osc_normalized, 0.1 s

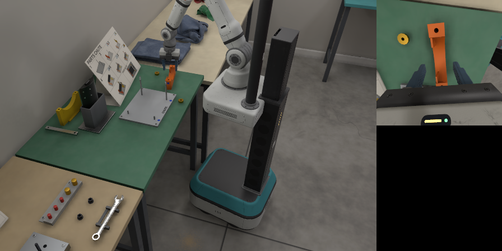R 478 2 92, 1 0 -100, -92 -38 -1, 60. Base. Camera -450 1422 1134, 37 -65 -66, -87 -49 0

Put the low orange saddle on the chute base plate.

[0.001, -0.005, -0.038, -0.016, 0.002, 0.013, -0.10, 0.000, 0.000, 0.000]
